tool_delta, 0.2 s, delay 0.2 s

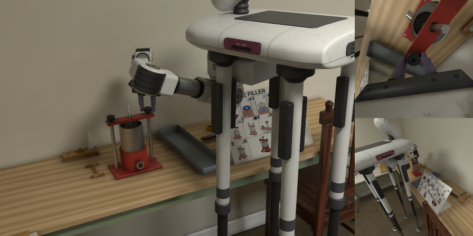R -157 636 1672, 0 100 0, -94 0 33, 40. Base. Camera 894, -2 38 93, 100 5 0

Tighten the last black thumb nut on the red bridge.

R500500500500500500480
